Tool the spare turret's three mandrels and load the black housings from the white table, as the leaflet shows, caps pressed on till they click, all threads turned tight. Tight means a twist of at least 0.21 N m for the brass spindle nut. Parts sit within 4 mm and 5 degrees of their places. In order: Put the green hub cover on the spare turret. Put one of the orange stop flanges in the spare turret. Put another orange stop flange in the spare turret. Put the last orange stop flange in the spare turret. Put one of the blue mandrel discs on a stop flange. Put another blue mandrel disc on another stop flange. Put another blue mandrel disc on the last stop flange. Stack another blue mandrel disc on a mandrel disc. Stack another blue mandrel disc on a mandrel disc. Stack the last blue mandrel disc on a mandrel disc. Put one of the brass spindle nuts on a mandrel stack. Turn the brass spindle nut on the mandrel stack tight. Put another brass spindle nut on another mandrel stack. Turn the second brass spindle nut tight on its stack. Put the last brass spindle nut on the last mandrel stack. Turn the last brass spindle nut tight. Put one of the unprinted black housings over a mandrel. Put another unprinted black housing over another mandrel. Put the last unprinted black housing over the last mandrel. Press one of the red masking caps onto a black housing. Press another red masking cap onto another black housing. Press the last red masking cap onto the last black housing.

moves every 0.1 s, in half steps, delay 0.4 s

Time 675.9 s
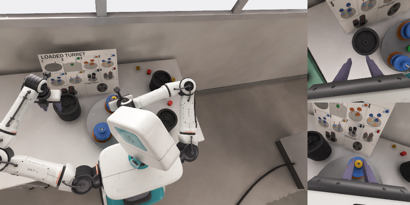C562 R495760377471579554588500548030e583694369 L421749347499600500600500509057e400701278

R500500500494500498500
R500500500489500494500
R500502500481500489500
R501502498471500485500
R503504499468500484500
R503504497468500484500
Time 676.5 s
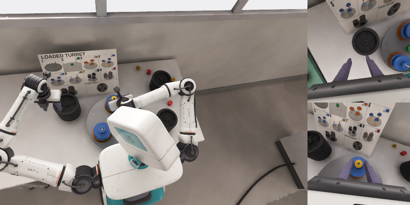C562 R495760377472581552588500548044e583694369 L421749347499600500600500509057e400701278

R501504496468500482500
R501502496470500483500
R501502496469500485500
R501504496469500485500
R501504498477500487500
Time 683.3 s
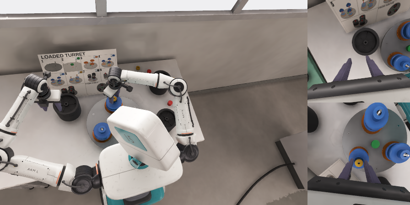C562 R496762376500600500457500410042e570689364 L421749348499600500600501508057e400701278

R500500500500392500500
R500500500500390500500
R500500500500390500500
R500500500500392500500
R500500500500392500500e501508503
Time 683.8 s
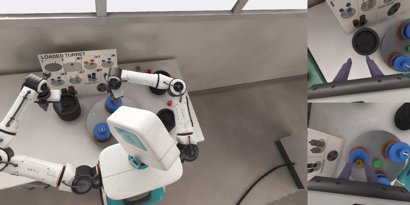C562 R496762376500600500554500416042e570694366 L421749347500600500600500509057e400701278

R500500500498392499500
R500500500500392500500
R500500500500390500500
R500500500500390500500
R498500499500392500500
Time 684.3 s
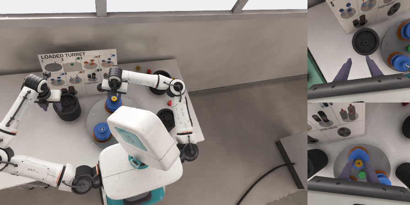C562 R496762376500600500600500504042e571699368 L421749347499600500600500508057e400701278

R500502500500400500500
R500500500500438500500
R500500500500478500500
hold
R500500500500500500477
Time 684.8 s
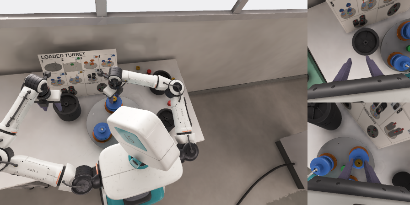C562 R496762376500600500549500587042e571703369 L421749347499600500600501508057e400701278

hold
hold
hold
hold
hold
hold
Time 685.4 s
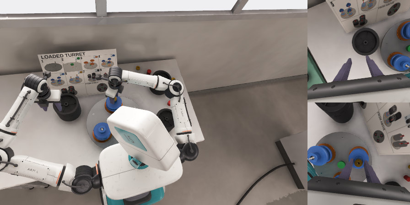C562 R496762376500600500532500595042e570704369 L421749347499600500600501508057e400701278

hold
R501500503503546499500
R501500503501592498500e501484496
R501500503500608500500
R501500503501610498500
R501500503501610498500
R501500503503610499500
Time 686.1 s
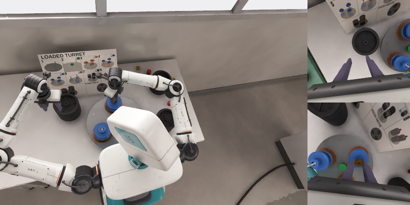C562 R496762375500600500553500585030e570703369 L421749347499600500600500508057e400701278

R501500503503610499500
R501500503501610498500e501478492
R501500503501610498500
R499500502501610498500
R499500502501610498500
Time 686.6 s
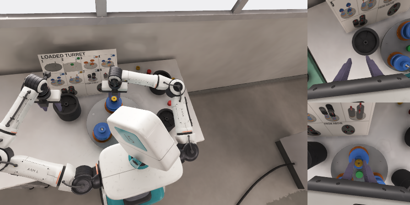C562 R496762375500600500600500499030e571700369 L421749347499600500600501508057e400700278

R499500502501610498500
R501500503501610498500
R499500502500610500500
R499500502500610500500e498476489
R499500502500610500500
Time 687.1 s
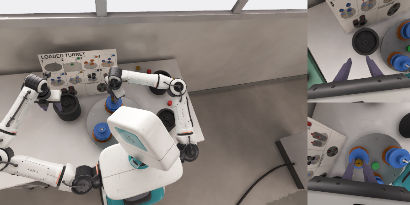C562 R496762375500600500551500414030e571695367 L421749347499600500600501508057e400701278

R499500502500610500500
R499500502500610500500
R499500502500610500500
R499500502500610500500
R499500502500610500500e493474485
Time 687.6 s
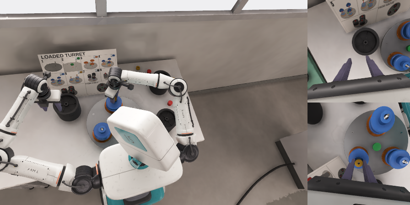C562 R496762375500600500452500412030e570690365 L421749347499600500600500508057e400701278

R499500502501610498500
R499500502501610498500
R501500503500608500500
R501500503500608500500
R501500503501610498500
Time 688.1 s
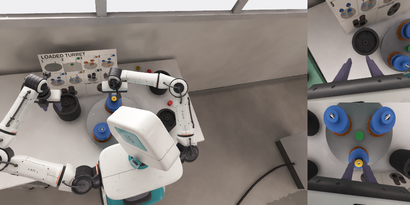C562 R496762375500600500400500496030e569685361 L421749347499600500600501508057e400701278

R499500502501610498500e482472474
R499500502501602498512
R501500503501564498500
R501500503500524500500
hold
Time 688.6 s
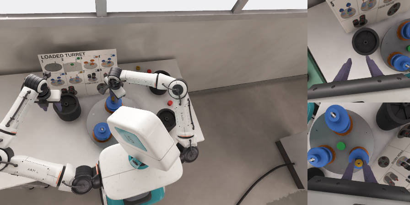C562 R496762375500600500445500583030e567679357 L421749347499600500600501508057e400701278

hold
hold
hold
hold
hold
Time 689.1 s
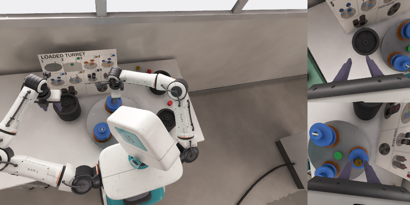C562 R496762376499600500481500598042e566675354 L421749348499600500600501508057e400701278

R501500498500454500500
R501500498500410500500
R500500500500394500500
R499500502500394500500
R498500499500394500500
R500500500500394500500
R500500500500394500500
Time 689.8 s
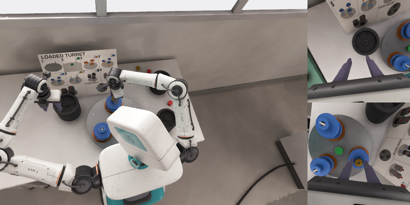C562 R496762375500600500450500586042e567677356 L421749347499600500600500508057e400700278

R500500500500394500500
R500500500500394500500e505516510
R500500500500394500500
R500500500500394500500
R500502500500394500500
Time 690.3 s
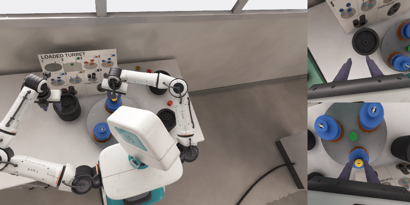C562 R496762376500600500400500504042e569684361 L421749347499600500600501508057e400700278

R500502500499394502500
R500500500500394500500
R499500502500394500500
R500500500500394500500e500516506
R500500500500394500500
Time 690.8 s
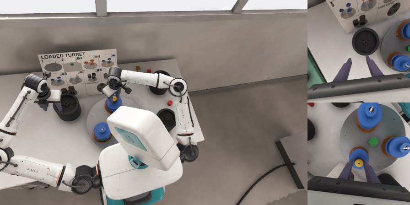C562 R496762376500600500443500418042e570689364 L421749348499600500600501508057e400700278

R500500500500392500500
R500500500498394499500
R500500500500394500500
R500500500500394500500e501508503
R500500500500394500500
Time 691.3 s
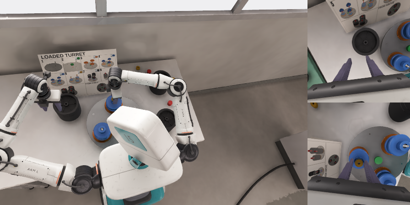C562 R496762376500600500539500408042e571695367 L421749347500600500600500509057e400701278

R500500500500394500500
R500502500500394500500
R500500500500394500500
R500500500501400498500
R500500500500438500500
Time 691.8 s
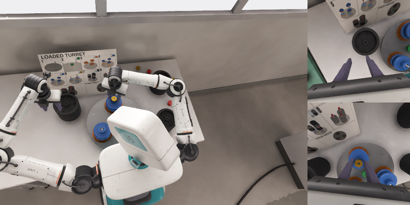C562 R496762376500600500599500484042e571698368 L421749347499600500600500508057e400701278

R501502498500478500500
R500500500
R500500500500500500477
R500500500
hold
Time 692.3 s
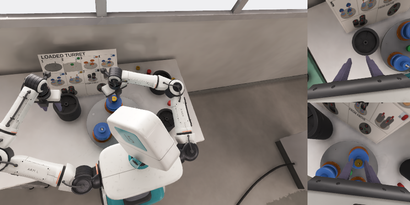C562 R496762376500600500576500565042e571702369 L421749347499600500600500508057e400701278

hold
hold
hold
hold
hold
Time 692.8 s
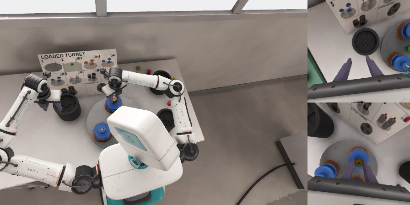C562 R496762375500600500575500566030e571702369 L421749347499600500600501508057e400701278

R502500501501546498500
R502500501501590498500e500484496
R502500501500606500500
R502500501501606498500
R502500501501606498500
R500500500500606500500
R500500500500606500500e498480493
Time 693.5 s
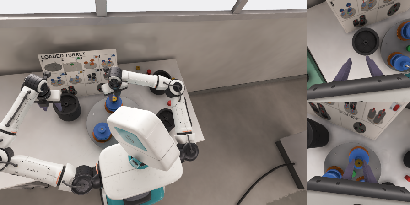C562 R496762375500600500592500538030e571701369 L421749347499600500600500508057e400701278

R500500500501608498500
R499500502501608498500
R499500502500606500500
R499500502500606500500
R499500502500606500500
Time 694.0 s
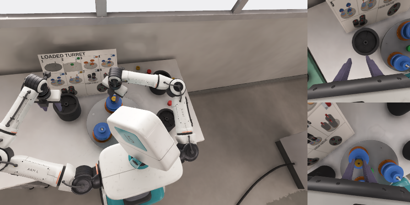C562 R496762375500600500582500443030e571697368 L421749347499600500600501508057e400701278

R499500502500606500500e499478491
R499500502500608500500
R499500502500608500500
R499500502500606500500
R499500502500606500500
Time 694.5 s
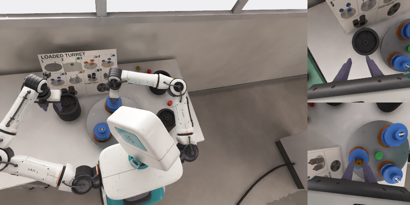C562 R496762375500600500495500400030e571693366 L421749347499600500600501509057e400701278

R499500502500606500500
R499500502500606500500e494474483
R499500502500608500500
R499500502500608500500
R501500503501606498500
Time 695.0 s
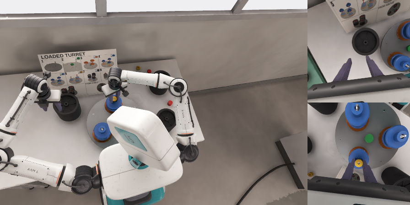C562 R496762375500600500413500451030e570687363 L421749347499600500600501508057e400700278

R501500503501606498500
R501500503501606498500
R501500503501606498500
R501500503501600498512
R501500503501562498500
